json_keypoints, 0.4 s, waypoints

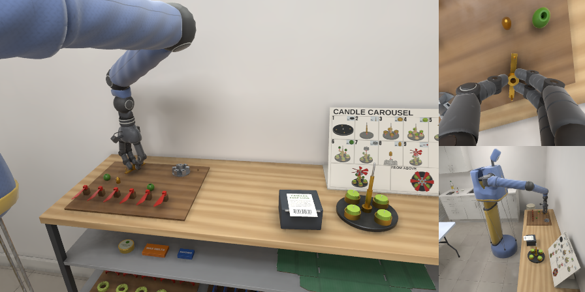R 776 163 42, 1 0 -100, 17 99 0, 10, tips 0 -18 176, 15 15 177, -15 14 177. Base. Camera -92 -703 638, 80 43 -41, 45 -89 -5
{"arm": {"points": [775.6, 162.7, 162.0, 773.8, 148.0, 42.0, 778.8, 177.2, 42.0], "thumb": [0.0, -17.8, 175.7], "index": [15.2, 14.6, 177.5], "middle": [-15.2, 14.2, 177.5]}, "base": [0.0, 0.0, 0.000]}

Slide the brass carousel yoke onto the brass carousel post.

{"arm": {"points": [779.1, 99.5, 212.8, 778.8, 89.7, 92.7, 781.8, 109.5, 92.8], "thumb": [0.0, -3.8, 170.8], "index": [15.2, 3.3, 172.9], "middle": [-15.2, 3.8, 173.1]}}
